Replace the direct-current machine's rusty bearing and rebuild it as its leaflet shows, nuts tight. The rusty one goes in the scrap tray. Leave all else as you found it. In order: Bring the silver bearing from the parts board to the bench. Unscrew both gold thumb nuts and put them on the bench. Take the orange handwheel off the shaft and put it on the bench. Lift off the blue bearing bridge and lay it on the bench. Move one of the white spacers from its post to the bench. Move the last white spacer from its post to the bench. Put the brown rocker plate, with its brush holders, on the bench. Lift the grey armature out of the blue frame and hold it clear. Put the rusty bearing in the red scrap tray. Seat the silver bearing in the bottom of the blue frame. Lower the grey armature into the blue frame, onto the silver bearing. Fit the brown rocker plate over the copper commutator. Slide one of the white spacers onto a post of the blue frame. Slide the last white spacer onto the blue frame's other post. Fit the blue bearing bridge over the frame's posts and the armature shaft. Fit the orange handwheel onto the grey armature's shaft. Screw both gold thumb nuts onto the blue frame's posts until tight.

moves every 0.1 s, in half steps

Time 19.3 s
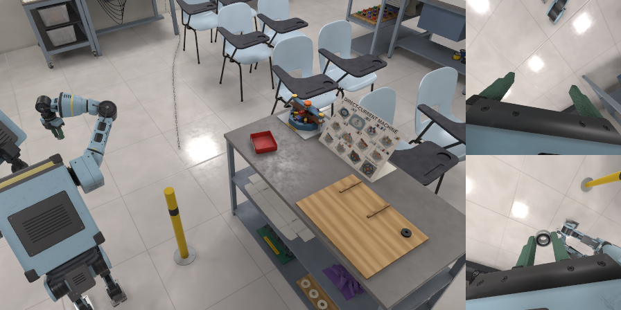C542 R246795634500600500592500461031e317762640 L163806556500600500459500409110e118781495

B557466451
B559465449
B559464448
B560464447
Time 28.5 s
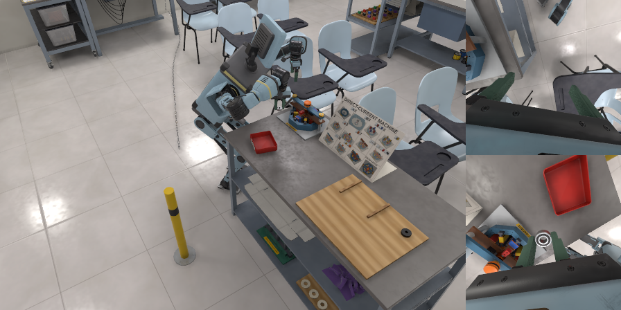C542 R550795678500600500400500490031e490763635 L586806785500600500493500600110e600781855

hold
hold
R500500500
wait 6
B498501503
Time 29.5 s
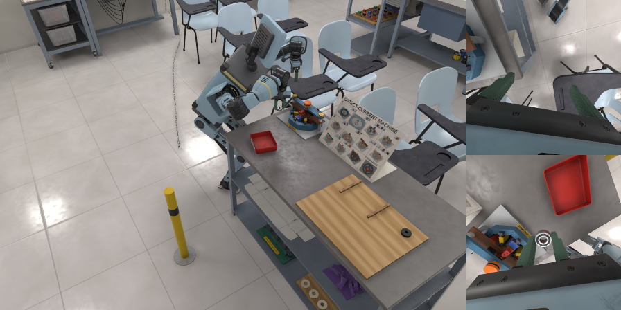C542 R550795678500600500400500490031e490763635 L586806785500600500493500600110e600781855

B497502507
R499498502 B496502509
B497502507
R501504498 L499500496500502500460 B501500498
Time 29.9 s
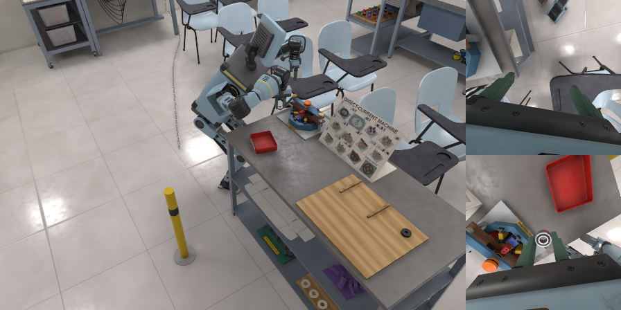C542 R551795681500600500401500488031e492762637 L584806789500600500491500600110e597781859

R505514497 L500498484500508500460e502486489
R512530491 L500498465500514500460e502470475
R520548487 L494496448500524500460e506460457
R527564485 L492494434500532500463e514468439
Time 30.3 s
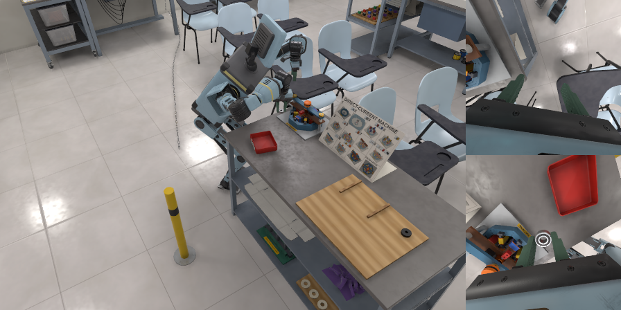C542 R554801678500600500401500489031e493765635 L584806781500600500503500600067e599775852

R534582479 L494494425500534500500e518482422
R538590479 L496494423500536500500e517490418
R536590479 L494492423500536500500e514492421
R534586479 L492492424498536500500e507488426
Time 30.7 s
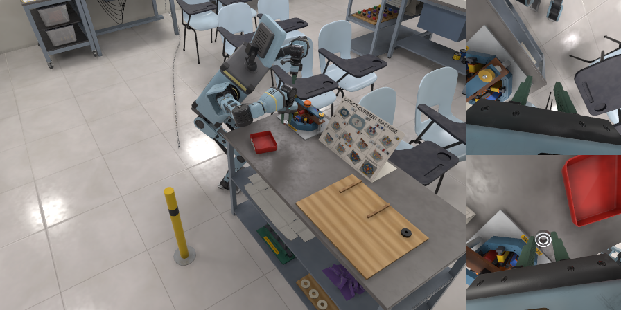C542 R561820674499600500401499489031e496773634 L583804764500600501530499595044e603772835

R534584479 L492494424498536500500e498476431
R531578482 L494494425500534498500e494476433
R519564491 L494492425500534498500e493484428
R507546496 L495494427498534500500e493496430
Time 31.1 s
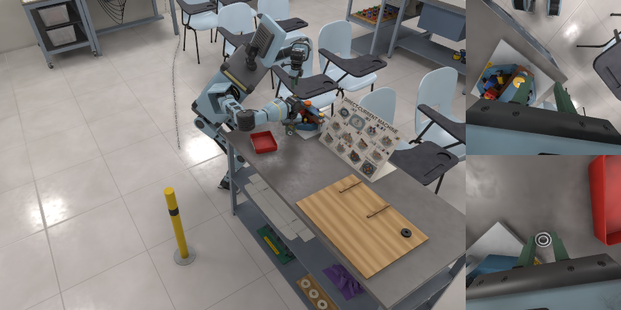C542 R567838670499600500401499489031e500781633 L582803747500600501555499584044e602768819

R502530500 L495500437498530500500e494502440
R500520500 L495506452500522500500
R500508500 L498516474500512498500
R500504500500500500513 L500520490498510499500
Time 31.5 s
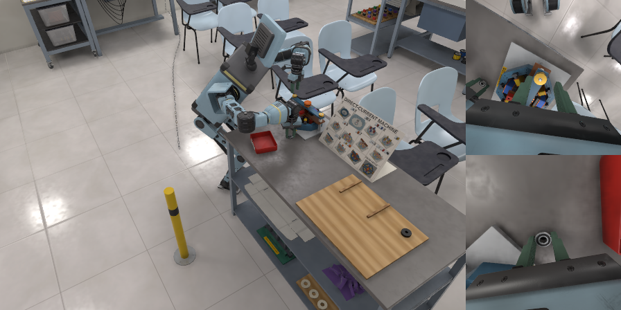C542 R568842670500600500401500489031e501783633 L581803737500600501568500573044e601769808

L500512498498524500500
L500504500500542500500e502506500
L500500500500560500500e497488503
L500500500500570500500
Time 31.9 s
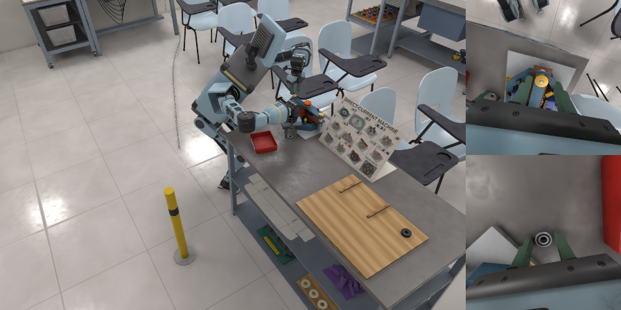C542 R568843670500600500401500489044e501783633 L581806736500600500584500555044e601769808

L500500502500562500500e502506500
R500500500 L500502500500546500500
L500498500500524500500
L500500500
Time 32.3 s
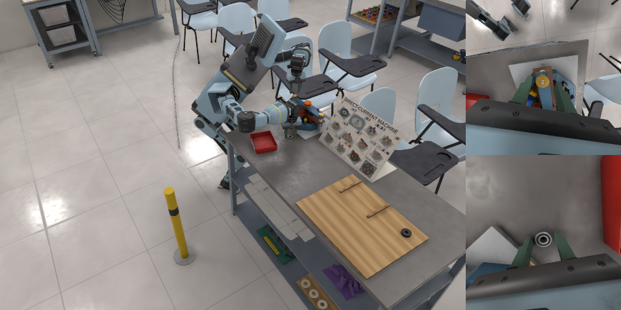C542 R568843670500600500401500489044e501783633 L581806736500600500599500516044e602771808

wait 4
R500500498
hold
hold
R500488500
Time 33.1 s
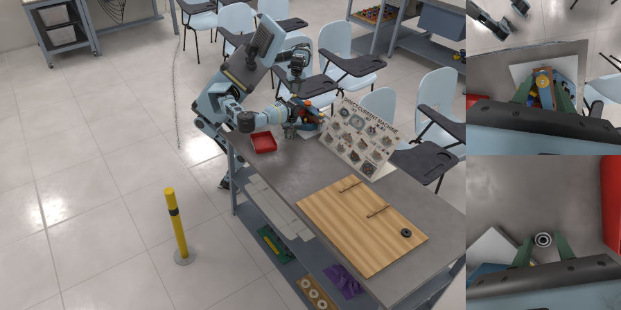C542 R568843670500600500401500489044e500783633 L581806736500600500599500516044e602771808

R504472501500502500500
R522454505500510500500
R540442511500518500500
R557436515500526500500
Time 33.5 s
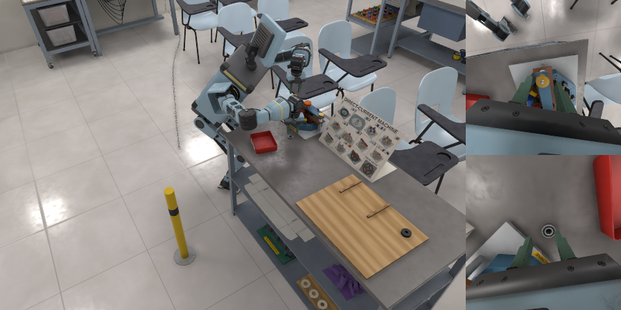C542 R572833671500600500400500496044e504779635 L581806736500600500599500516044e602771808

R568434519500534500500
R571434520500536500500
R571432520500534500500
R573432520500534500500
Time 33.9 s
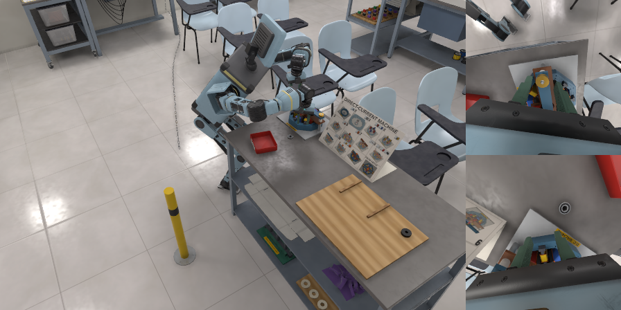C542 R586820674500600500402500519044e517772645 L581806736500600500599500516044e602771808

R573434522500536498500e559462566
R573434522500536498500
R571438520498534499500
R566446517500530500500
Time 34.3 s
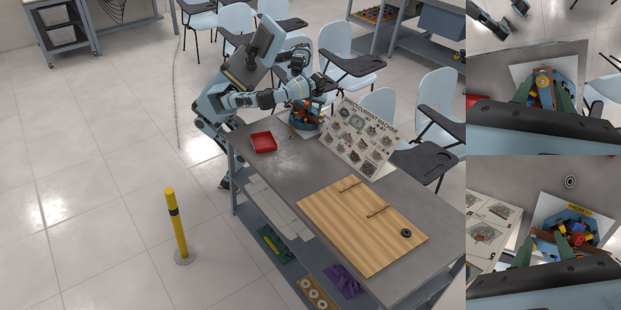C542 R604804679500600500412500548044e531765662 L581806736500600500599500516044e602771808

R559462513500526500500
R544492510500516498500
R526520506498508499500
R512532499
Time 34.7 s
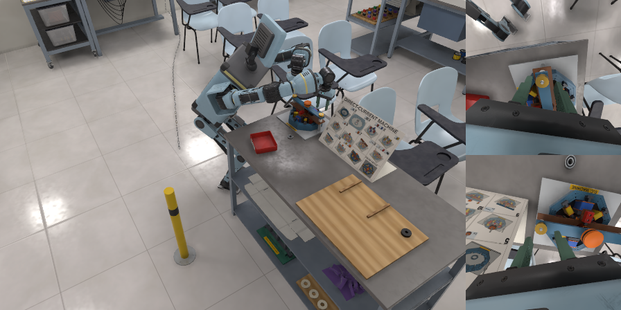C542 R613801682499600500419499559044e539765674 L581806736500600500599500516044e602771808

R504530499
R500518500
hold
hold
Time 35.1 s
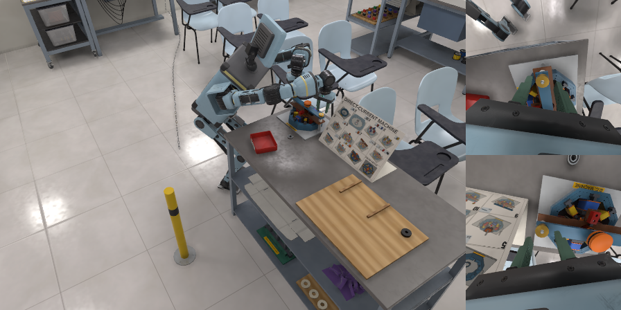C542 R614805682500600500419500559044e539767673 L581806736500600500599500516044e602771808

hold
R497506495 L501506496
R496514493 L501514494
R496524493 L501524494e502506500
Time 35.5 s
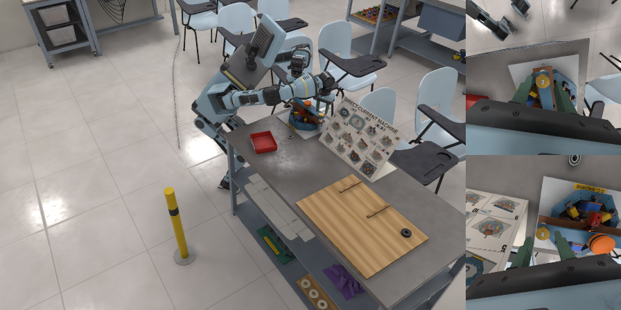C542 R613807681500600500419500559044e539767671 L581808735500600500599500516044e602772807

R497532495 L501530494
R499528496 L501526496
R500520498 L500520498
hold
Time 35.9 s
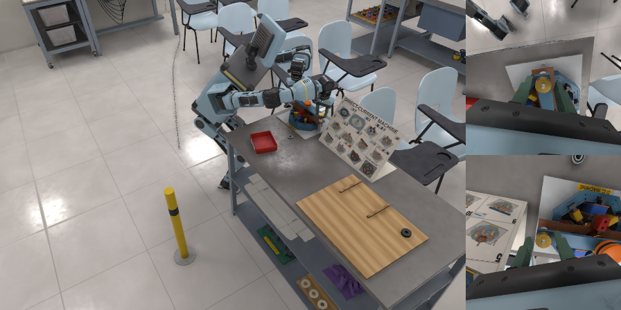C542 R613812680500600500419500559044e538770668 L581813734500600500599500516044e602774807

R500502500 L500502502
R500500500500502500473 L500500500500500500472
hold
L500500500
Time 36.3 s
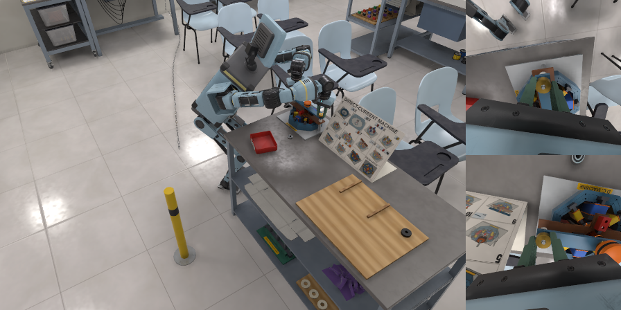C542 R613813680500600500420500560027e538770668 L581813735500600500599500516027e602774807

hold
R500500500502494500500 L500500500500496498500
R500500500502472500500 L500500500500474498500
R500500500500446500500 L500500500500446500500
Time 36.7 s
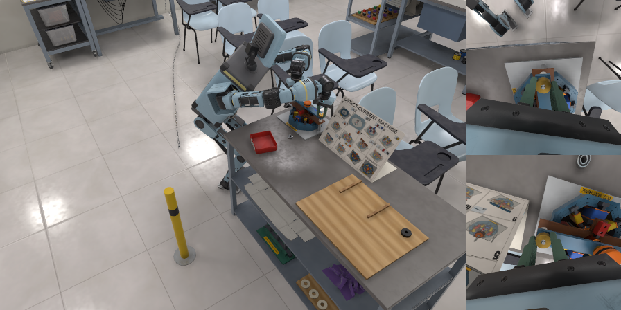C542 R613813680500600500412500547027e538770668 L581813735500600500596500529027e602774807

R500500500500422500500 L500500500500418500500e496480507
R500500500500406500500 L500500500500400500500
R500500500500398500500 L500500500500394500500e494476508
R500500500500394500500 L500500500498392500500
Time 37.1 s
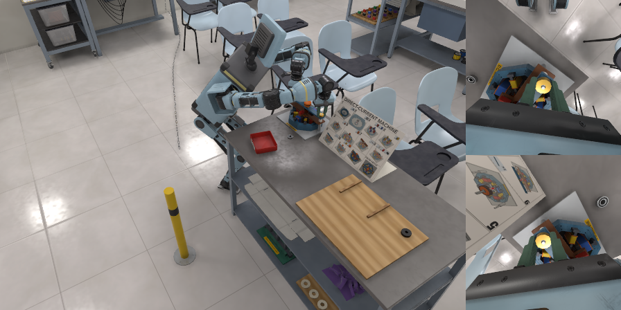C542 R613812680500600500403500477027e538771668 L581813735500600500550500587027e601769808

R498500500500396502500 L500500500498394500500e492474508
R498500500500396502500 L500500500499392502500
R498500500500398502500 L500500500499392502500
R498500500500396502500 L500500502498392500500e489472507
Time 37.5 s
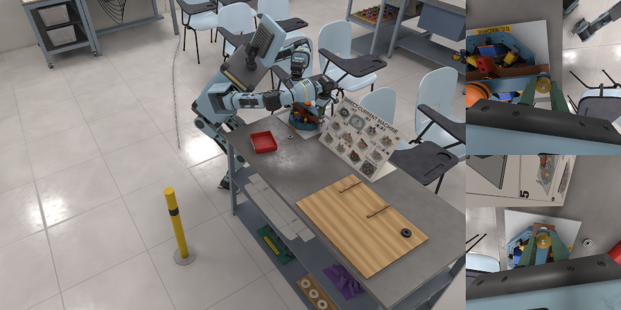C542 R613812680500600500440500420027e538773667 L581813734500600500479500598027e600765809

R498500500500396502500 L500500502500394500500
R498500500500396502500 L500500502500394500500
R498500500499396502500 L500500502500392500500e487472505
R498500499498398500500 L500500502498392500500
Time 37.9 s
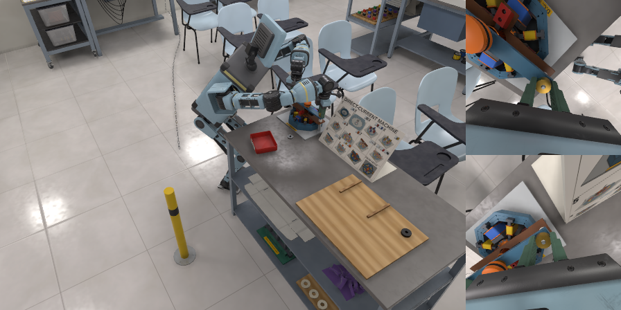C542 R613812680500600500525500403027e539774667 L581813734500600500410500543027e597758810

R498500499500398500500 L500500502499394502500e483468506
R498500499499396502500 L500500502500392502500
R498500499498394500500 L500500502500390502500
R498500499500396500500 L500500502500394502500e482472500
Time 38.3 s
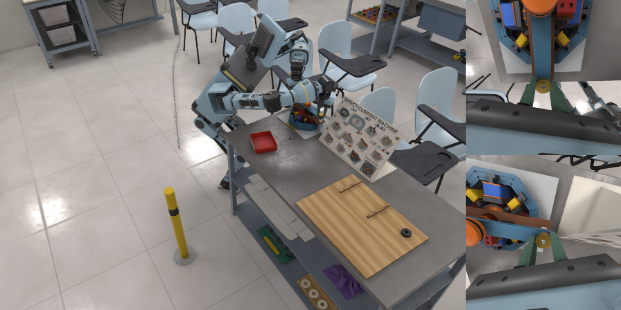C542 R613812681500600500587500451027e539775667 L581813734500600500407500462027e593752811

R500500498500398500500 L499500502500396502500
R500500498498402500500 L498500500500396502500
R500500498498402500500 L498500500500396502500e492488500
R500498498500400500500 L498500500500398502500e502502501
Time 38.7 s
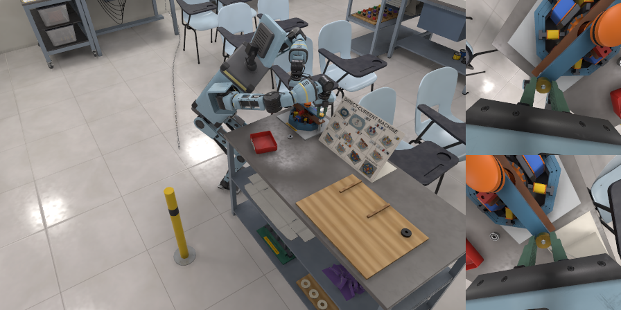C542 R613812681500600500597500524027e539776667 L581813734501600500462501408027e590747811

R500498498500400500500 L498500500499398502500
R500498498498400500500 L498500500499398502500e503504503
R500498498498402500500 L498500500499398502500
R501498498498402500500 L498500500499396502500e503504503
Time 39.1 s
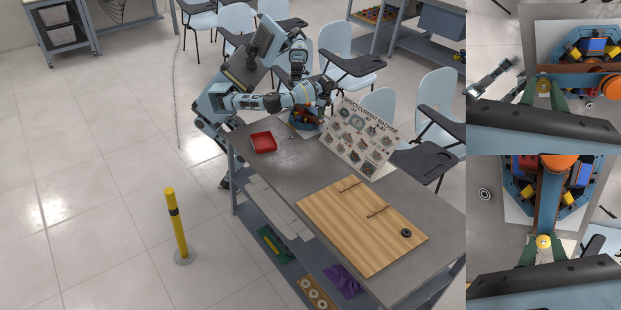C542 R613812681500600501554499584027e539776667 L581813735500600500538500407027e589746811

R501498498498410500500 L498500500499408502500e511512502
R502498500498426500500 L498500500499424502500e519524502
R502500500498452500500 L498500500498450500500e517524502
R502500500498478500500 L500500500498478500500
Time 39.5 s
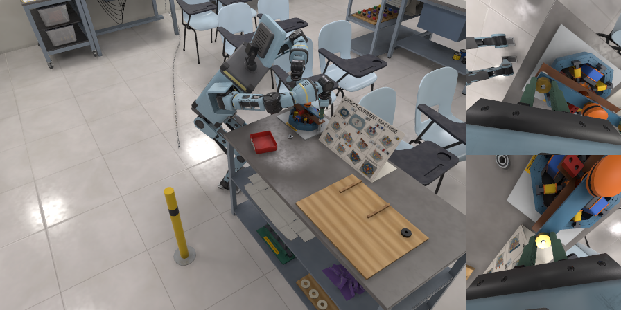C542 R613812680500600501509499600027e539777667 L581813735500600500577500436027e592750811

hold
hold
R502500500500532500510 L498500500500530500510e520532499
R502500500500564500500 L498500500500562500500e536562497
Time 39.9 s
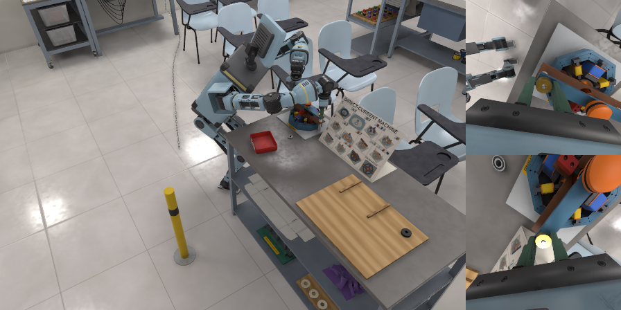C542 R613812680500600501525499597036e539777667 L581813735500600501566500425037e594753811

R500500500498586500500 L502500500498586500500
R500498500498600500500e501490504 L502500500500600500500
R500498500500606500500 L500500500500606498500
R500500500500610500500 L500500500500610500500
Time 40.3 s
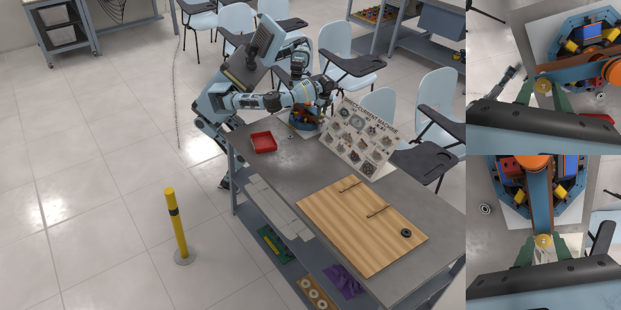C542 R613812680500600500585500553037e539775668 L581813735500600500496500400037e599763810

R500502500500610500500 L500502500500610500500
R500500500500608498500 L500500500500608498500e505516495
R500500500500606498500 L500500500500606498500e501506498
R500500500500604500500 L500500500502604500500
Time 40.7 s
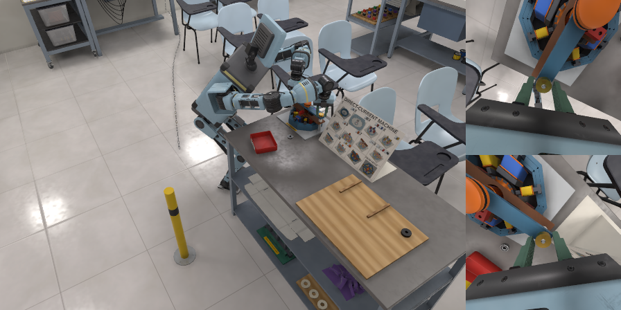C542 R613812680500600500596500474037e539775667 L581813735500600500424500435037e601767809

R500500500500606500500 L500500500502606500500e504516493
R500500500500608500500 L500500500500608498500
R498498500500608500500 L500500500500608498500
R500498500500608500500e496490501 L500502500500608500500e504522493
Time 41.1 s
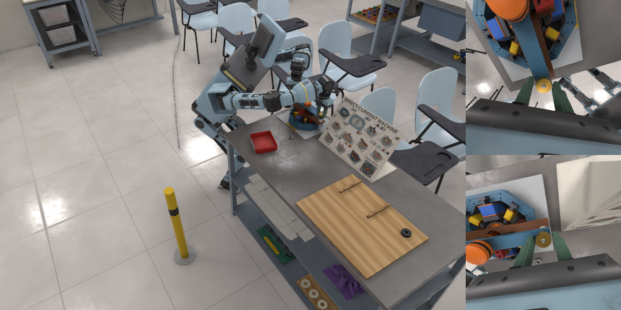C542 R613812680500600500555500417037e539774667 L581813735500600500400500501037e602772808

R500500500500610498500 L500500498500610500500
R500500500500608498500 L500500500500608498500
R500502500500608500500 L500500500500608498500e502516493
R500500500500608500500 L500500500501608498500
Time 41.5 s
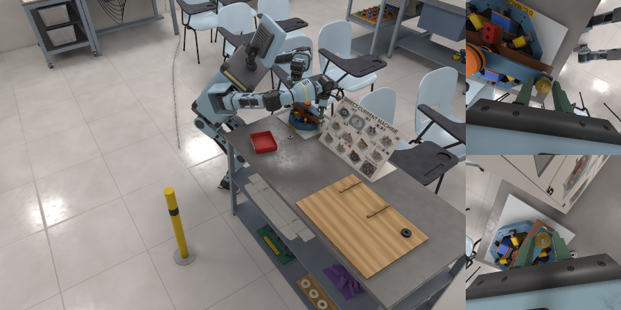C542 R613813680500600500466500406037e538773667 L581813735500600500442500581037e603777806

R500500500500610500500 L500500500502608500500
R500498500500610500500 L500500500500610500500e505516495
R500500500500606500500 L500500500500606500500
R500500500500604500500e498496500 L500500502500604498500e499492504
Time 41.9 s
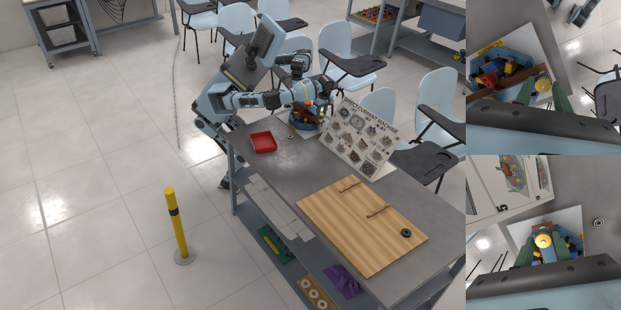C542 R613812680500600500408500461037e538772668 L581813735500600500520500598037e603780805

R500502500500606500500 L500502500500606498500e499490504
R500500500500608500500 L500500500500608498500
R500500500500606500500e497488503 L500500500500608500500e501508498
R500500500500606500500 L500500500500606500500e500498500
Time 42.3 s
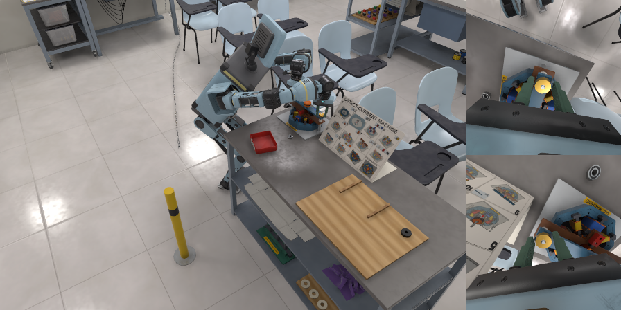C542 R613812680500600500409500541037e538770668 L581813735500600500585500552037e603780805

R500498500500592500500 L500500500500592500500e497484505
R500500500500578500480 L500500500500578500480e497482505
R500500500500552500500 L500498500500552500500
R500500500500524500500 L500500500500524498500
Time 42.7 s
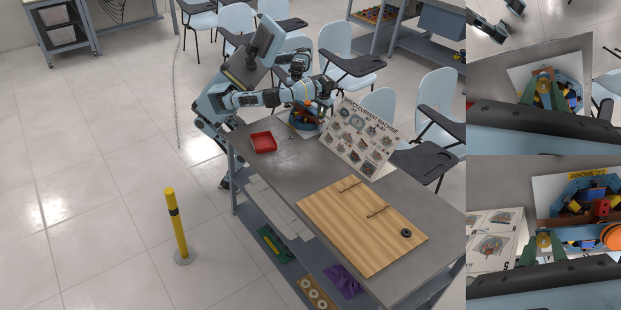C542 R613812680500600500440500580027e538769669 L581813735500600500600500505027e603778806

R500500500500486500500 L500500500500490500500e496478507
R500500500500446500500 L500500500500456500500e495468512
R500500500500416500500 L500500500500428500500
R500500500500398500500 L500500500500408500500e495480505
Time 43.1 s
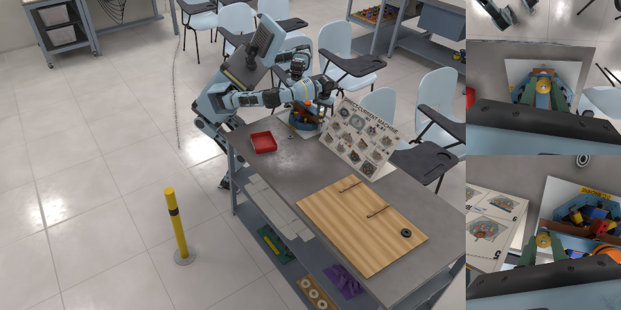C542 R613812680500600500410500544027e538769668 L581813735500600500590500543027e602774807

R500500500500392500500 L500500500500398500500
R500500500500392500500 L500500500500396502500e494476508
R500500500500392500500 L500500500500396502500
R500500500500390500500 L500500500498394500500
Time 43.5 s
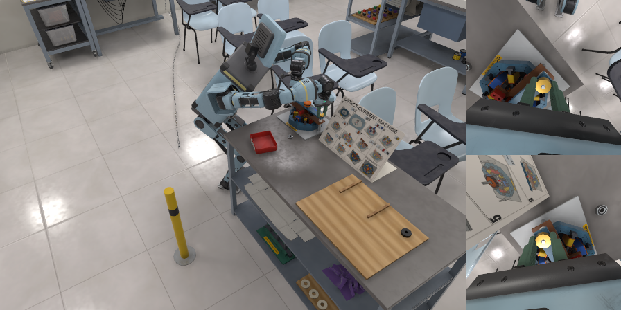C542 R613812680500600500407500464027e538771668 L581813735500600500533500595027e601768808

R500500500500390502500 L502500500498394500500
R498500500500390502500 L500500500499394502500
R498500500500392500500 L500500502499396502500
R498500500500392500500 L500500502498396500500e492476508
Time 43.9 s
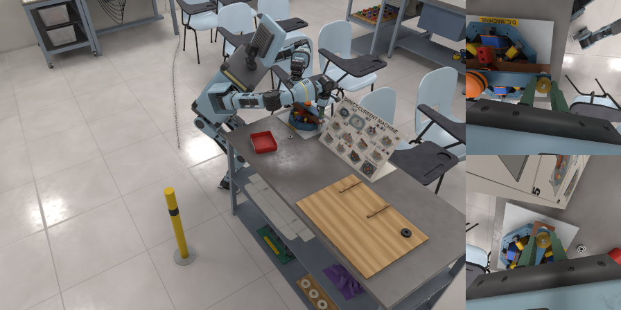C542 R613812680500600500464500407027e539773668 L581813734500600500454500589027e600765809

R498500500500392500500 L500500502500396500500
R498500500500392500500 L500500502500394500500e489474505
R498500500498392500500 L500500502500396502500
R498500499498390500500 L500500502500396502500e487472505
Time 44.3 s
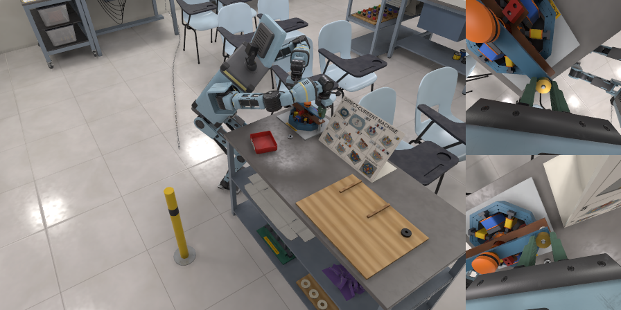C542 R613812680501600500545500411027e539774667 L581813734500600500404500529027e597760810

R498500499499390502500 L500500502500394502500
R500500498499392502500 L500500502500394502500e482468504
R500500498498392500500 L500500502500396502500
R500500498500396500500 L499500502500400502500
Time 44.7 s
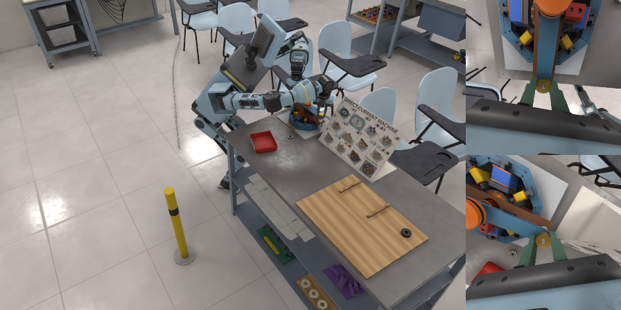C542 R613812681500600500596500473027e539775667 L581813734500600500412500452027e594753811

R500500498500396500500 L499500502500400502500e497494503
R500500498500396500500 L499500502500400502500e502504501
R500500498500396500500 L499500502499398502500e507510502
R500500498500396500500 L498500500499400502500
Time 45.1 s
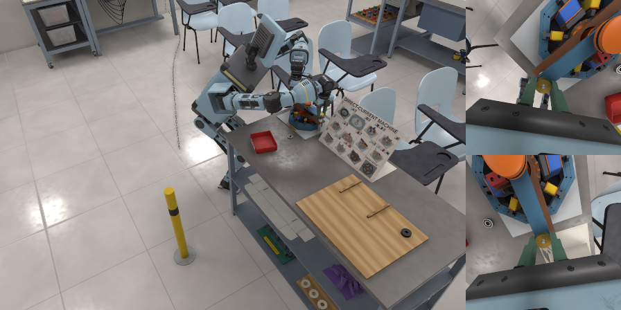C542 R613812681500600500587500550027e539775667 L581813734500600500471500404027e593752811

R500500498500396500500 L498500500499402502500e502502501
R500500498500396500500 L498500500499400502500e503504503
R500500500500402500500 L498500500499400502500e503504503
R500500500498412500500 L498500500499400502500e500500502
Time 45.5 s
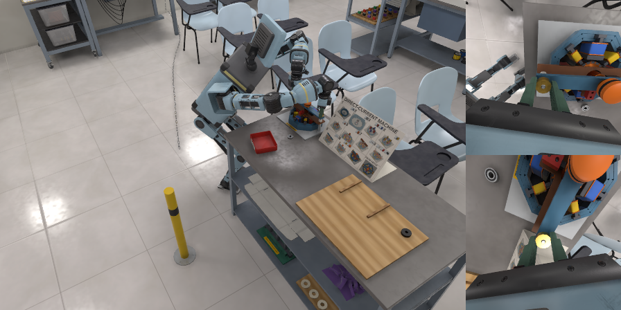C542 R613812680500600500528500596027e539776667 L581813735500600500545500411027e593752811

R500500500498430500500 L498500500498406500500e499498502
R500500500500462500500 L498500500498418500500e502504501
R500500500500488500500 L498500500498440500500
L500500500498470500500
